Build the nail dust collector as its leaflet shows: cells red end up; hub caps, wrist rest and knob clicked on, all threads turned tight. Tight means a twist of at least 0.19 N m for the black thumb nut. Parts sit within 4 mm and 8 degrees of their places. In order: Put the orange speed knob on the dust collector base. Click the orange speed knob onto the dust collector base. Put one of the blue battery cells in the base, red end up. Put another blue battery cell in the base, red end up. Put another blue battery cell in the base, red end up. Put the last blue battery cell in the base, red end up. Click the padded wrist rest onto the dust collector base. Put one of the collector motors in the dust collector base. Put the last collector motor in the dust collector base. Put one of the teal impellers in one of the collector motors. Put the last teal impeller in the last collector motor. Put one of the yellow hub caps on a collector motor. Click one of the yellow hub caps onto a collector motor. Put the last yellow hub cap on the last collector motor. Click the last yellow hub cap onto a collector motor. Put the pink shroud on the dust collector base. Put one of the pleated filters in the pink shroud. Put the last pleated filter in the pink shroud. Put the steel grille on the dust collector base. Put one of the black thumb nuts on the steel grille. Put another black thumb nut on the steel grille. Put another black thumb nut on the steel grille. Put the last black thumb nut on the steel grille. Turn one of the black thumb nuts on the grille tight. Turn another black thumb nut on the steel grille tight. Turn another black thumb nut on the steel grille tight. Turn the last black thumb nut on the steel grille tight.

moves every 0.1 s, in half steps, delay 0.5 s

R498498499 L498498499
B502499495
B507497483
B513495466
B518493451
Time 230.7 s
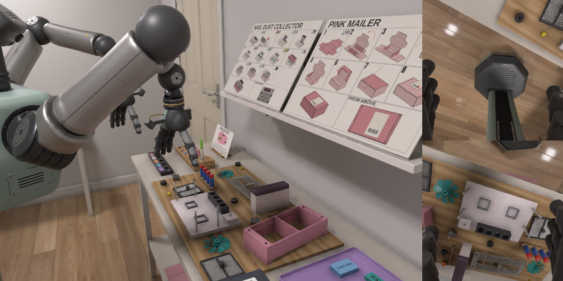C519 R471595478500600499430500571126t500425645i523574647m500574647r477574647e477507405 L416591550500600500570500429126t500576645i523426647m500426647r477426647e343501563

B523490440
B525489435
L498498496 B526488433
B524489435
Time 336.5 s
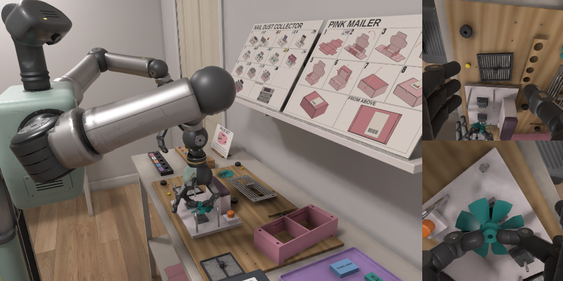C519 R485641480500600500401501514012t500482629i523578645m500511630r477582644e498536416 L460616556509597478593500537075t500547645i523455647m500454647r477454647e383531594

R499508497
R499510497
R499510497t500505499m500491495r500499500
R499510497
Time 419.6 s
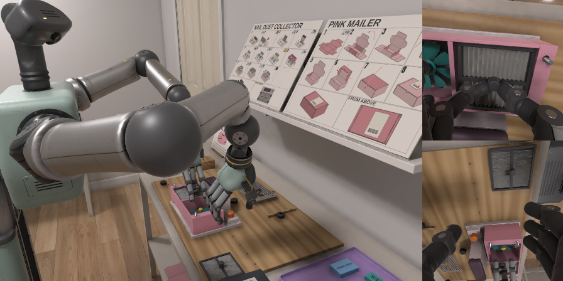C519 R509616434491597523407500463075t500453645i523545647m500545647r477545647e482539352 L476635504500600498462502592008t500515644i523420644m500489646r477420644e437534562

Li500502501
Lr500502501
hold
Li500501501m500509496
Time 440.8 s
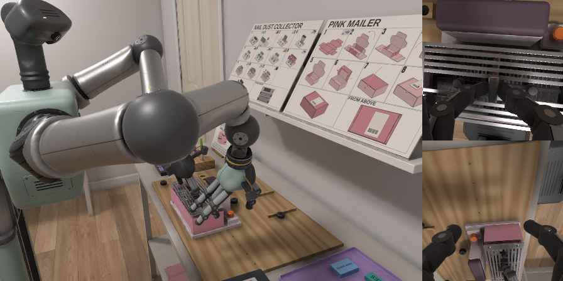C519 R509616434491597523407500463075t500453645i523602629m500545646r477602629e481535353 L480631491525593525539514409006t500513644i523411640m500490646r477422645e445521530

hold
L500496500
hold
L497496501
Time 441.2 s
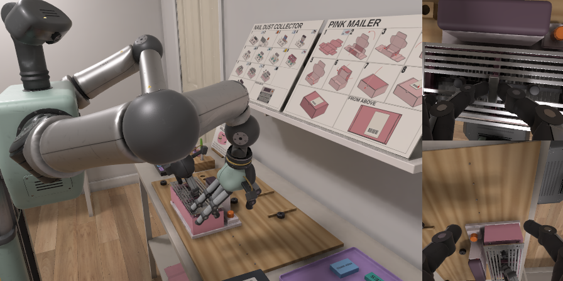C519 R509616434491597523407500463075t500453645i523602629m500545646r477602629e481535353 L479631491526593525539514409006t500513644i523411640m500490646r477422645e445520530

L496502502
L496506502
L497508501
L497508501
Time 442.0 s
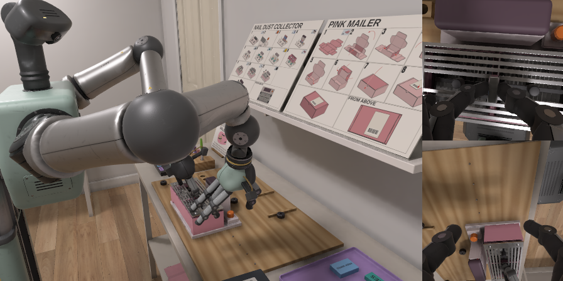C519 R509616434491597523407500463075t500453645i523602629m500545646r477602629e481535353 L479632491525593525539514409006t500513644i523411640m500490646r477422645e446522530

L497500501t500489495m500517492
Lt500499500m500502500
Lt500501500m500499500
hold
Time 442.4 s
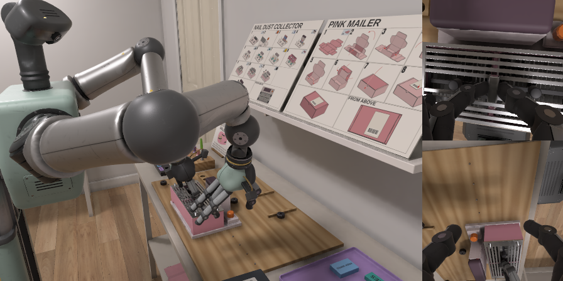C519 R509616434491597523407500463075t500453645i523602629m500545646r477602629e481535353 L479634491526593525539514409006t500513644i523411640m500490646r477422645e446523530

Lt500501499m500500499
Lm500500499
Lt500505500m500496500
Lt500510500i500493495m500490500r500488494
Lt500511500i500490492m500489500r500484491
Lt500506500m500493500r500484491
Li500493494r500488492
Li500492494r500490492
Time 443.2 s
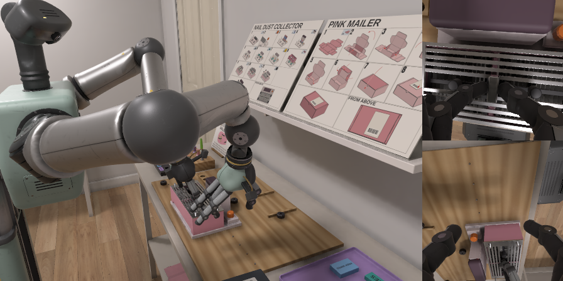C519 R509616434491597523407500463075t500453645i523602629m500545646r477602629e481535353 L479634491526593525539514409012t500516644i523411640m500487646r477422645e447523530

Li500494495
Li500494495
Lr500496496
hold
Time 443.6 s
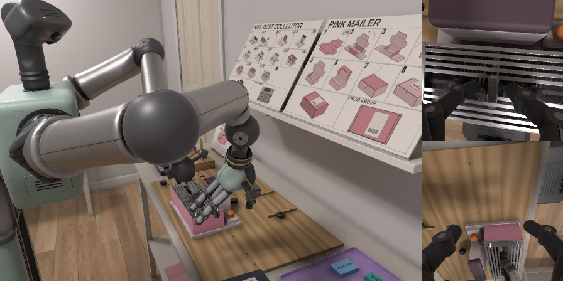C519 R509616434491597523407500463075t500453645i523602629m500545646r477602629e481535353 L479634491525593525539514409029t500525645i523405636m500478646r477405636e447523530

L497496501r500497498
L497492501
L497482501r500496496
L496466502e486474501
L492456509498494499500r500498498e475454499
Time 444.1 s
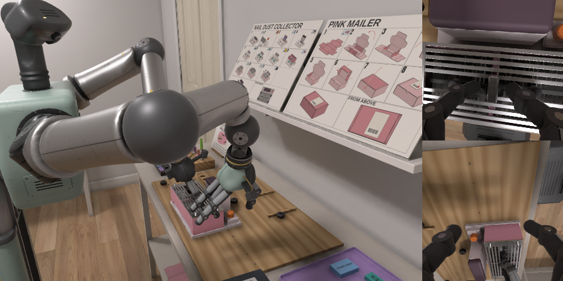C519 R509616434491597523407500463075t500453645i523602629m500545646r477602629e481535353 L479634491525593525539514409030t500525645i523397629m500478646r477401633e447523530

L482460526497484501500e473456510
L469472552495466501500e476476537
L455488580492448502500e474494571
L446498598486436503500e467506594
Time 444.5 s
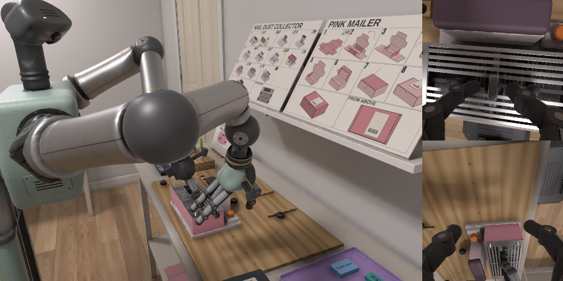C519 R509616434491597523407500463075t500453645i523602629m500545646r477602629e481535353 L479630492526593525539514409030t500525645i523397629m500478646r477398630e445520530

L441500607484430504500e452510611
L438498608483430501500
L436498611483430501500
L438498608481430500500
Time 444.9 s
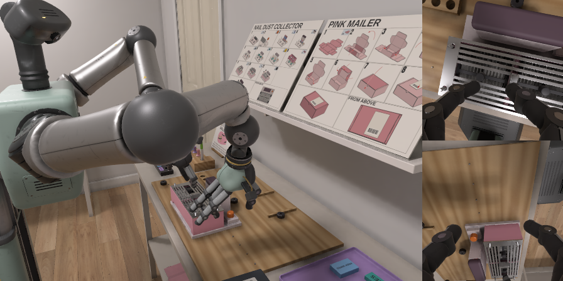C519 R509616434491597523407500463075t500453645i523602629m500545646r477602629e481535353 L473624502519594527560511421030t500525645i523397629m500478646r477397629e439513539

L437498609479430499500e381530618
L440502604478434498500e370536604
L446510591480442498500e380548585
L456524569486454496500e407558563
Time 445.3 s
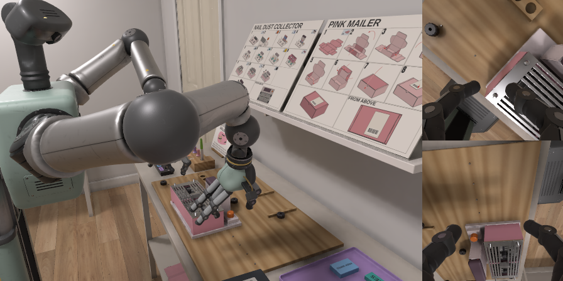C519 R509616434491597523407500463075t500453645i523602629m500545646r477602629e481535353 L460624525504598520592504461030t500525645i523397629m500478646r477397629e424516565

L471540548492468498500e445556542
L484554528496482500500e481544521
L494562510
L496560502500498500500
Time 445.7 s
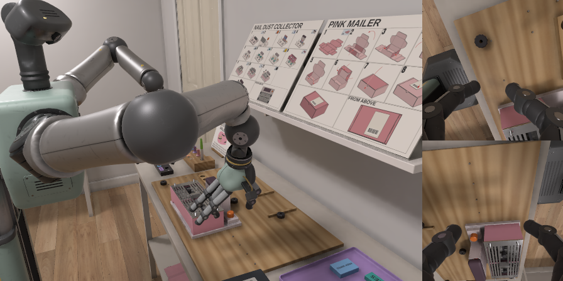C519 R509616434491597523407500463075t500453645i523602629m500545646r477602629e481535353 L448625546499600505600500509030t500525645i523397629m500478646r477397629e397524588

L497552501
L498538499
L498518499
hold
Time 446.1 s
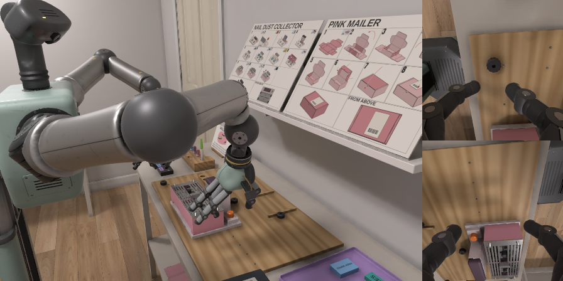C519 R509616434491597523407500463075t500453645i523602629m500545646r477602629e481535353 L443636553500600500597500525030t500525645i523397629m500478646r477397629e390535594

hold
hold
Lt500503500m500496500
hold
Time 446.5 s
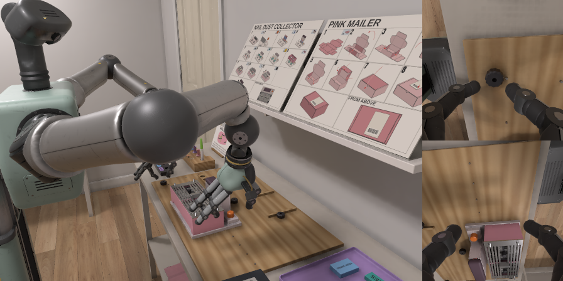C519 R509616434491597523407500463075t500453645i523602629m500545646r477602629e481535353 L443645553500600500597500525030t500525645i523397629m500478646r477397629e392539594

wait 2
L498506499e502516504
L500520500e506532506
L500530500e509536505
L500530500
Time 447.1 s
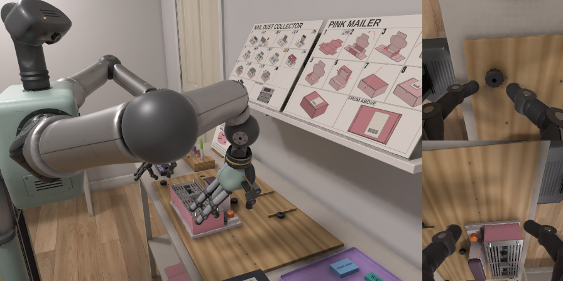C519 R509616434491597523407500463075t500453645i523602629m500545646r477602629e481535353 L443645553500600500597500525034t500527645i523397629m500475647r477397629e392539594

L498522499
L498510499
hold
hold
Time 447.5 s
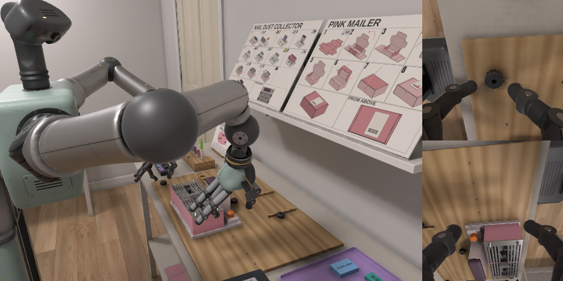C519 R509616434491597523407500463075t500453645i523602629m500545646r477602629e481535353 L444648553500600500597500525036t500528645i523397629m500474647r477397629e393544595

hold
Lt500497500m500503500
Lt500496500m500504500
hold
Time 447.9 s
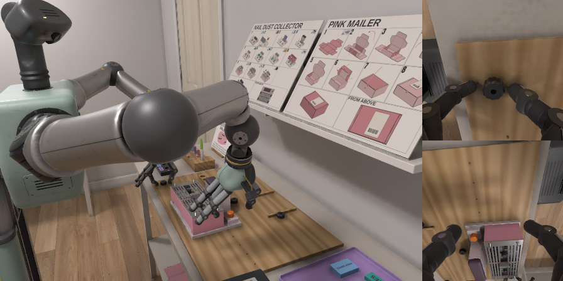C519 R509616434491597523407500463075t500453645i523602629m500545646r477602629e481535353 L444652553500600500597500525036t500528645i523397629m500474646r477397629e394546595

Lt500501500m500505500
Lm500505500
hold
Lm500505500
L497500501m500505500
Lm500505500
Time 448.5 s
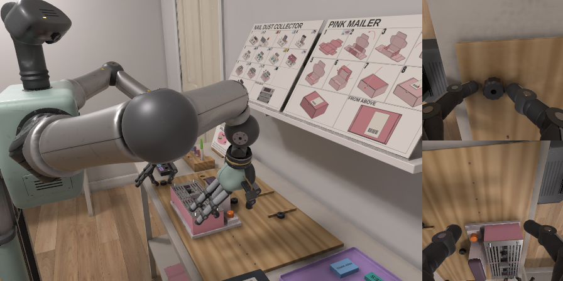C519 R509616434491597523407500463075t500453645i523602629m500545646r477602629e481535353 L444652553500600500597500525031t500525645i523397629m500477646r477397629e394546595

Lm500505500
Lm500506500
Lm500506500
hold
Lm500507499
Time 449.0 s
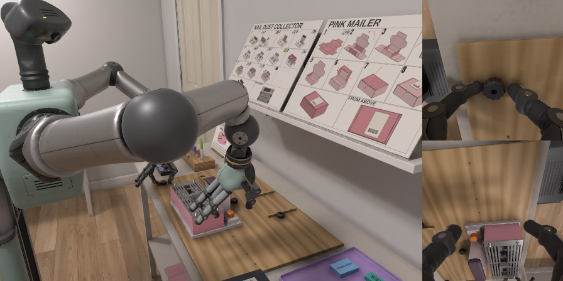C519 R509616434491597523407500463075t500453645i523602629m500545646r477602629e481535353 L444652553500600500597500525028t500527645i523397629m500481647r477397629e394546595

Lm500508499
L500502500501500498500
Lt500497500m500506498r500501501
Lt500491498i500503502m500514494r500504504
Lt500485496i500506505m500522489r500506505
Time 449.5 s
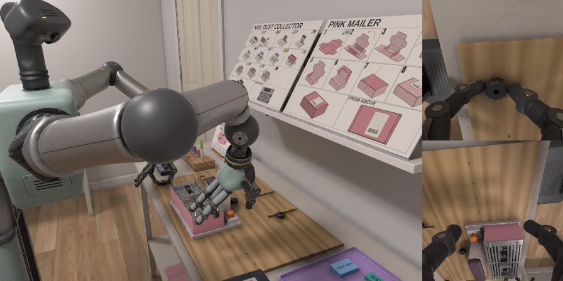C519 R509616434491597523407500463075t500453645i523602629m500545646r477602629e481535353 L443652553499600500597501525026t500527645i523397629m500484648r477397629e393546595

L500500500t500484495i500508507m500523489r500506505
L500492500i500507505r500506505
L499474497i500505503r500506505
L504462486i500504503r500507505
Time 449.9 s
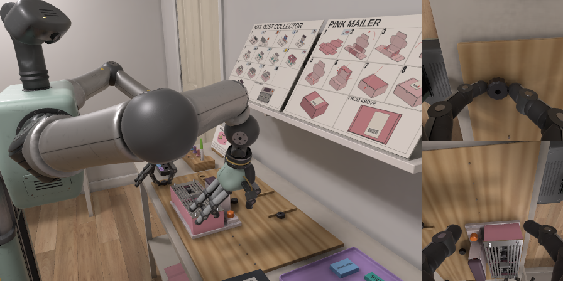C519 R509616434491597523407500463075t500453645i523602629m500545646r477602629e481535353 L443652553500600500597500525022t500527645i523398630m500487647r477398630e394546595

L513458463500496500500i500506504r500507505
L522460439500494500500i500507504r500504503
L536454417500492500500i500503502r500504503e577462460
L539450402502492501500i500502501r500503502
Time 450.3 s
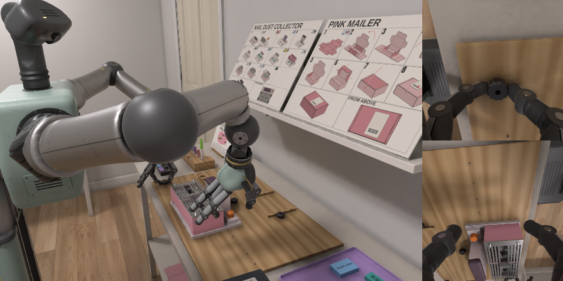C519 R509616434491597523407500463075t500453645i523602629m500545646r477602629e481535353 L444650553500600500597500525020t500526645i523409638m500488646r477405635e393545595

L540448398501492503500i500502501r500501500
L537450403499490502500i500502501
L536450408498490499500e568460433
L530462422500494500500t500485495i500502501e554456437
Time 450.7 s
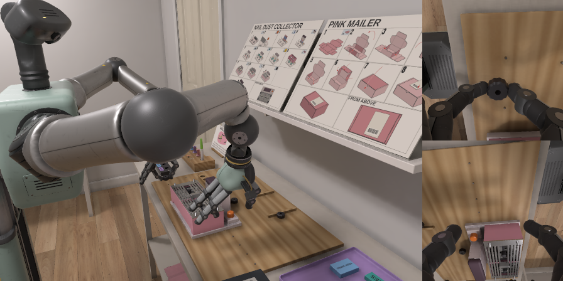C519 R509616434491597522407500463075t500453645i523602629m500545646r477602629e481535353 L449641542500600500596500529020t500526645i523415642m500488646r477411640e403539591

L519482448500496500500e538472453
L509496473e520486475
L502500492e506494490
hold
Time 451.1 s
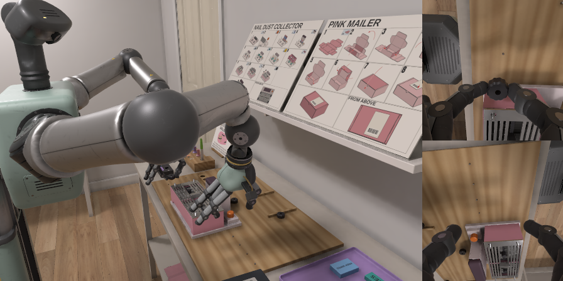C519 R509616434491597523407500463075t500453645i523602629m500545646r477602629e481535353 L457630520499600501594501535020t500526645i523416643m500488646r477416643e421530577

hold
hold
L497500501
L496506500498500499500
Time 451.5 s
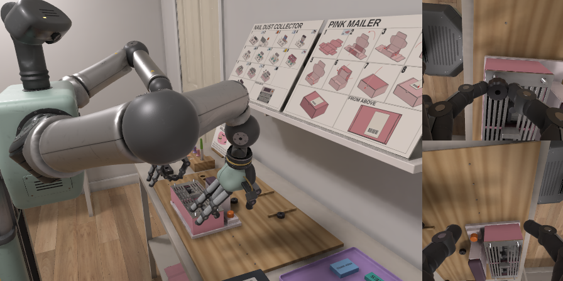C519 R509616434491597523407500463075t500453645i523602629m500545646r477602629e481535353 L461628513499600501593501537020t500525644i523418644m500488646r477417643e426526570

L494508499
L493508500
L495508501499500502500
L496506500
L497504501
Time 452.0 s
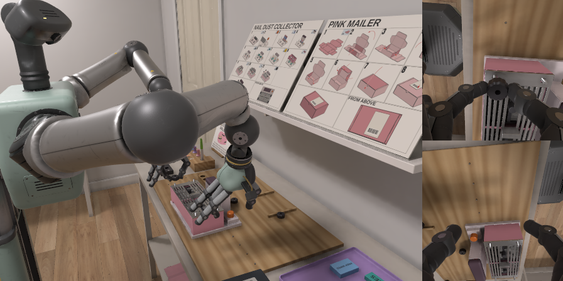C519 R509616434491597523407500463075t500453645i523602629m500545646r477602629e481535353 L461628513499600501593501537020t500525644i523418644m500488646r477417643e426526570

L497506501
L497506501
L497508501
L497508501
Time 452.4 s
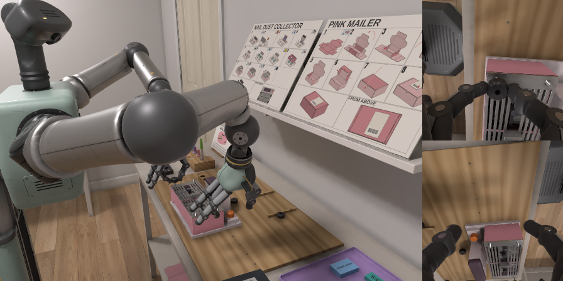C519 R509616434491597523407500463075t500453645i523602629m500545646r477602629e481535353 L460630513498600500593502537020t500525644i523418644m500488647r477417643e426527571

L497506501
hold
hold
Lt500492498m500511496r500497498
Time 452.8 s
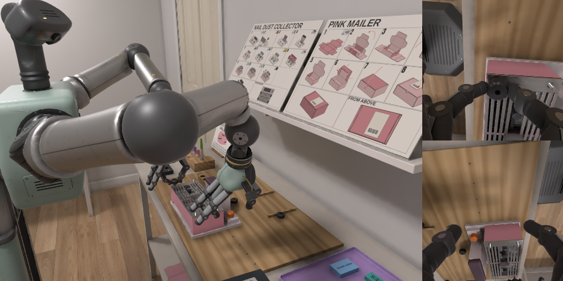C519 R509616434491597523407500463075t500453645i523602629m500545646r477602629e481535353 L460631513498600500593502537020t500525644i523418644m500488646r477417643e427528570

Lt500499500m500501500r500499500
L497500501t500501500m500499500
hold
Lt500501500m500500499
Lt500501500i500499499m500499500
Lt500505500i500495497m500494500r500496497
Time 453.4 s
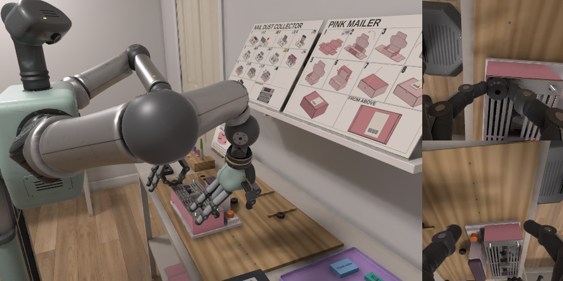C519 R509616434491597523407500463075t500453645i523602629m500545646r477602629e481535353 L460632513498600500593502537020t500526644i523418644m500488647r477417644e427529571

Lt500508500i500488492m500487500r500489493
Li500487491r500486490
Lt500504500i500487491r500486490
Lt500500501i500490493
Lt500498500i500493495m500499500r500494495
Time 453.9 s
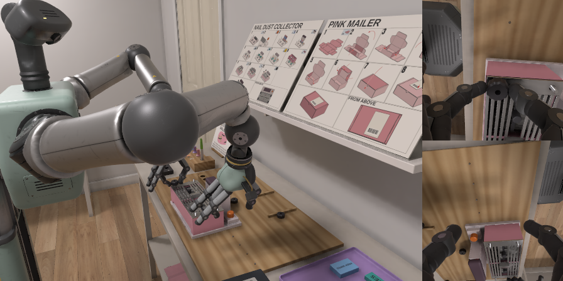C519 R509616434491597523407500463075t500453645i523602629m500545646r477602629e481535353 L460633513498600500593502537024t500528645i523418643m500486647r477416643e427529571

Lt500497500i500496497
Lt500497500i500498498
Lt500497500
Lt500496500r500499499
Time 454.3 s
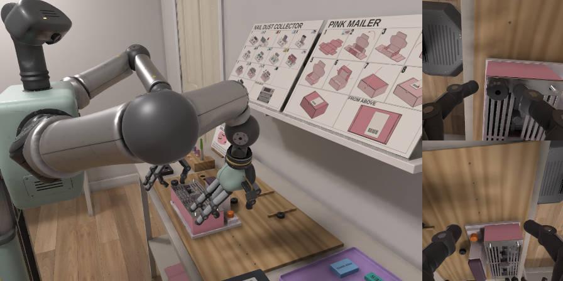C519 R509616434491597523407500463075t500453645i523602629m500545646r477602629e481535353 L460633513498600500593502537043t500534645i523404634m500474647r477402633e427529571

Li500498498
Li500497497
hold
hold
L497496501r500498498
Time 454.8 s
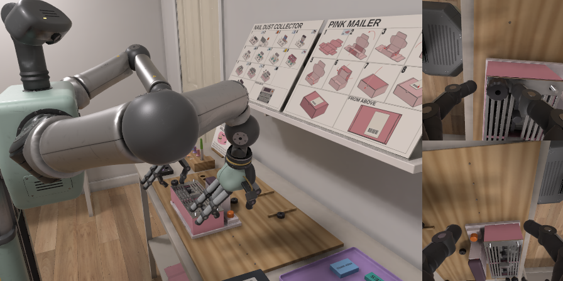C519 R509616434491597523407500463075t500453645i523602629m500545646r477602629e481535353 L460633513498600500593502537039t500530645i523400631m500473647r477398630e427529571

L497494501
L497482501
L497464501
L512458500498510499500
L536468498498532499500
L564482498501556498500e522482467
L587494498501574498500e535486453
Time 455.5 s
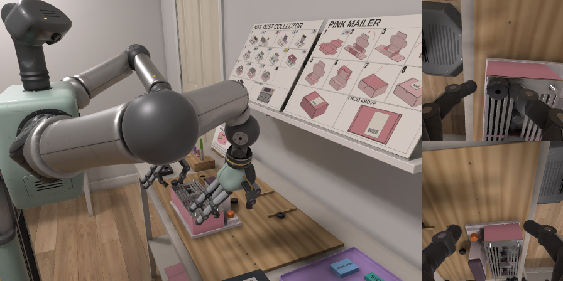C519 R509616434491597523407500463075t500453645i523602629m500545646r477602629e481535353 L460632513498600500593502537038t500529645i523400631m500473647r477399631e426528571

L602498498500584500500e543490444
L602498498500588500500e544494438
L600498497499590497500e542494434
L600498497499590497500e541496427
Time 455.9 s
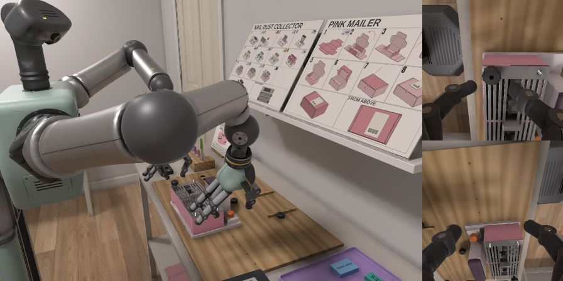C519 R509616434491597523407500463075t500453645i523602629m500545646r477602629e481535353 L465625512499600499598501521037t500529645i523400631m500473647r477399631e427524567

L599500498499586497500
L590506498500580496500
L571522498500564496500
L547542500501542498500e531544463
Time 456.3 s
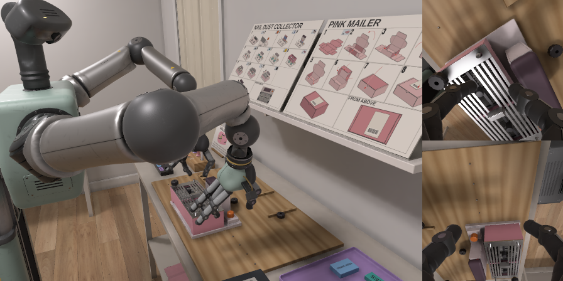C519 R509616434491597523407500463075t500453645i523602629m500545646r477602629e481535353 L487624512498600500592502460037t500528645i523400631m500473647r477399631e436522554

L522558502501524498500e528556484
L508564502
L501560503498502499500
L497554501e514550504
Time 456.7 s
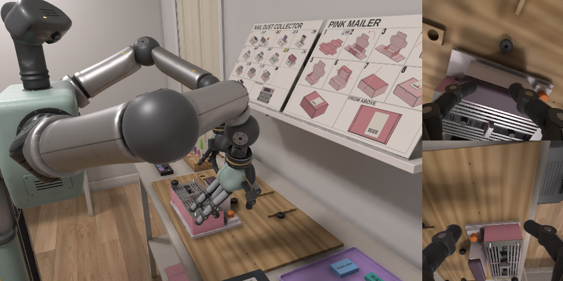C519 R509616434491597523407500463075t500453645i523602629m500545646r477602629e481535353 L508626511500600500551500414037t500528645i523400631m500473647r477399631e445524539

L496536500e510542506
L496516500501500498500
hold
hold
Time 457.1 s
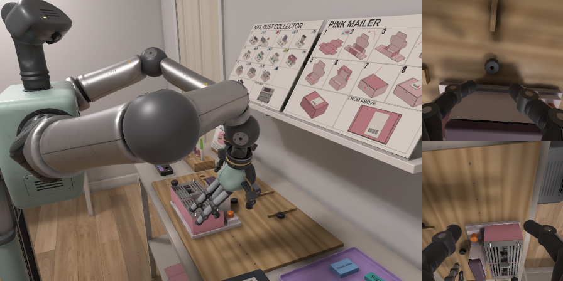C519 R509616434491597523407500463075t500453645i523602629m500545646r477602629e481535353 L514638511500600500538500407037t500528645i523400631m500473647r477399631e449534537

hold
L499512506
L499528506
L498532503
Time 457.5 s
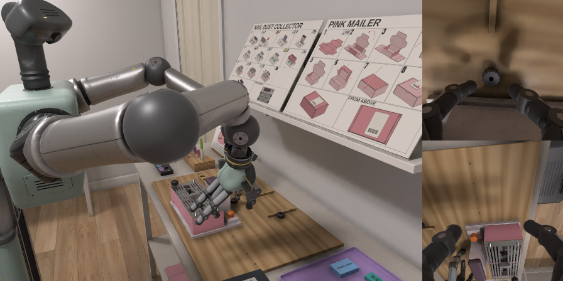C519 R509616434491597523407500463075t500453645i523602629m500545646r477602629e481535353 L513645511500600500537500407037t500528645i523400631m500473647r477399631e450539538

L498526503
L497514501
hold
L497498501
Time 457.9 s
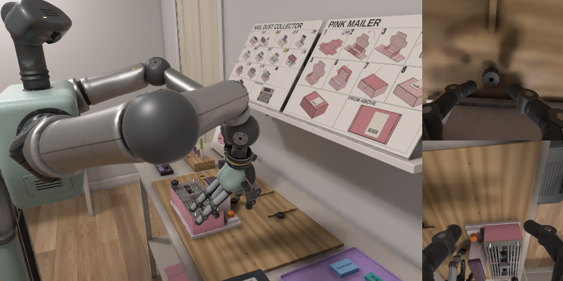C519 R509616434491597523407500463075t500453645i523602629m500545646r477602629e481535353 L513647511500600500537500407037t500528645i523400631m500473647r477399631e451541538

hold
hold
hold
Lt500497500i500498498m500504500r500498498
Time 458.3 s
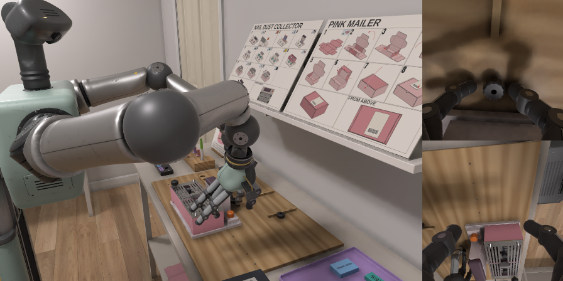C519 R509616434491597523407500463075t500453645i523602629m500545646r477602629e481535353 L514652512500600500537500407037t500528645i523400631m500473647r477399631e451543538

Lt500495500m500505500
Lm500505500
Lt500495500m500505500r500498498
Lt500495500i500497497m500505500
Lt500495500m500505500
Lt500495500m500505500
Lt500498500m500504499
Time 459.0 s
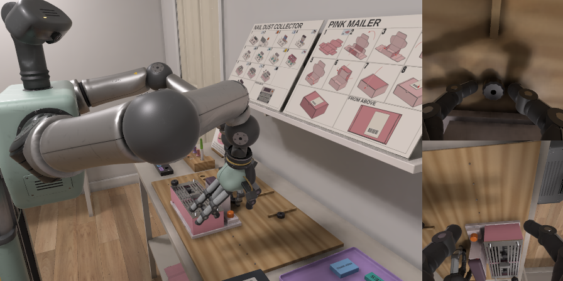C519 R509616434491597523407500463075t500453645i523602629m500545646r477602629e481535353 L514652512500600500537500407032t500526645i523400632m500477647r477399631e451543538

Lt500493497i500499499m500512495r500500499
Lt500488495i500502501m500520491r500503502
L497488501t500485494i500505504m500522490r500506505
L497468501i500506504m500522491r500506504
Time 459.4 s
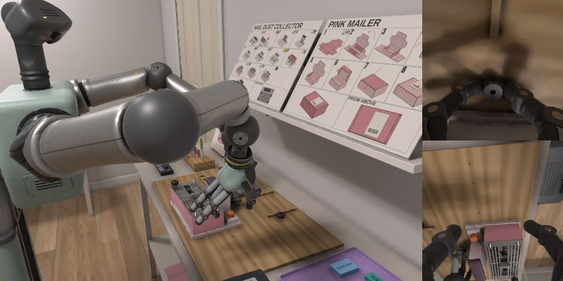C519 R509616434491597523407500463075t500453645i523602629m500545646r477602629e481535353 L514652512500600500537500407023t500521645i523401632m500481647r477400631e451543538

L497452501i500504503r500504503
L496446500i500502502r500503502
L497444501r500505503
L496444502
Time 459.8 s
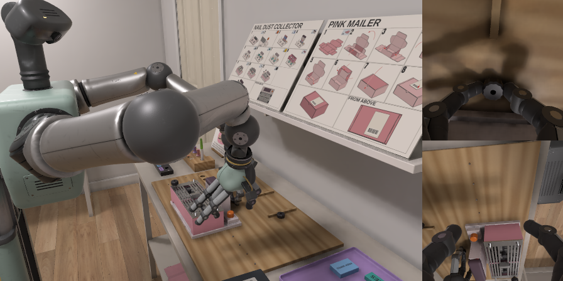C519 R509616434491597523407500463075t500453645i523602629m500545646r477602629e481535353 L514652512500600500537500407020t500520645i523404635m500483646r477404635e451543538

L496444500i500501500
L495444497500498500500i500502501r500504502
L491446492499492502500i500503502r500504502
L486450485499484502500i500505503r500504502
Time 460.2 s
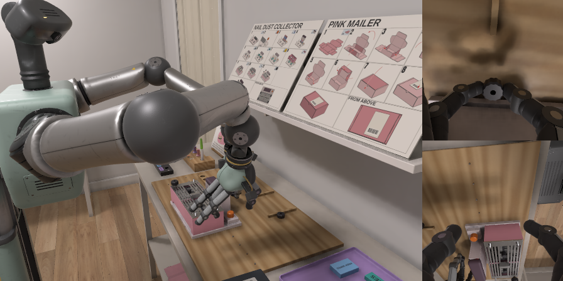C519 R509616434491597523407500463075t500453645i523602629m500545646r477602629e481535353 L514642512500600500537500407019t500520644i523411640m500483646r477409639e449536539

L478460471500472500500r500504502
L465476453500456500500i500502501r500504502
L455488438500442500500i500501501
L447496429500432500500
